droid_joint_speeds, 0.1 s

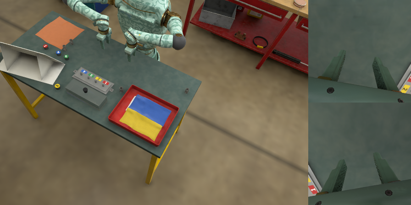R joints 119 35 -97 122 136 -102 29, 403 -111 974, -1 1 -100, -100 2 1, 52. L joints 124 32 -103 120 136 -96 23, 408 103 974, -2 0 -100, 100 0 -2, 52. Torso joints 246. Base. Camera 1409 650 2271, -50 -16 -85, -45 89 9

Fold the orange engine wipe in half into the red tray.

[0.01, -0.04, 0.00, -0.02, 0.01, 0.00, 0.02, 0.53, 0.00, 0.04, 0.00, 0.02, -0.01, 0.00, -0.01, 0.53, 0.000, -0.003, -0.293, 0.00]
